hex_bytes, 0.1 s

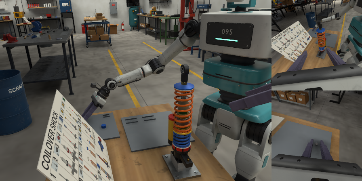R -332 605 1109, -65 71 -28, -38 1 92, 31. L 278 247 522, -55 57 61, 74 0 67, 88. Base. Camera 1357, -2 37 93, 100 4 0

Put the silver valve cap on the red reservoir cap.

800800800800800800C2F80080080080080080050C800800800
